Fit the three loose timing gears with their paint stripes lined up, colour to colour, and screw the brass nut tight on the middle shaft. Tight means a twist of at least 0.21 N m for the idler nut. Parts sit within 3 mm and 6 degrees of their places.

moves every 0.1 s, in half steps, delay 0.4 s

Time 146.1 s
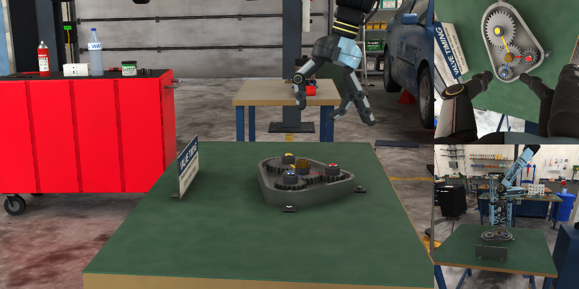C515 R562569576470595504593530476056t500459676i530617663m500538678r470625657e602411505

Ri500504496
done
